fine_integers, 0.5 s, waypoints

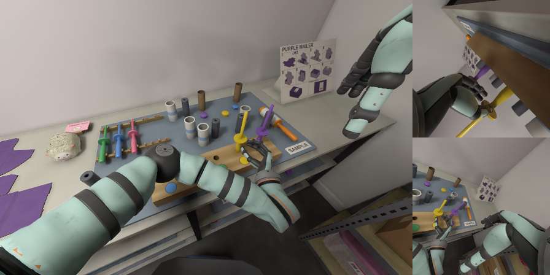R 332 -162 1205, -3 1 -100, 86 -51 -3, 81, tips 13 -10 103, 18 89 104, 3 90 105. L 486 -118 935, 78 63 -3, -63 77 -4, 19, tips 13 -23 104, 19 -54 106, 4 -55 105. Base. Head 3 36. Camera 184 2 1302, 68 4 -74, 4 -100 -1
33175,-16180,120545,-27130,-15469,339,8060,1262,-1033,10330,1782,8897,10428,339,8962,10529,48600,-11773,93549,-5710,15171,5008,1901,1285,-2292,10445,1867,-5444,10573,379,-5463,10482,0,0,0,446,6242

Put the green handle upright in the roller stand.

33174,-16175,120544,-27138,-15475,344,8060,1258,-1031,10331,1785,8896,10429,337,8961,10529,49024,-11066,109503,-5708,15149,5002,2578,1293,-2050,10441,1829,-5840,10571,380,-5777,10482,0,4,0,446,6217
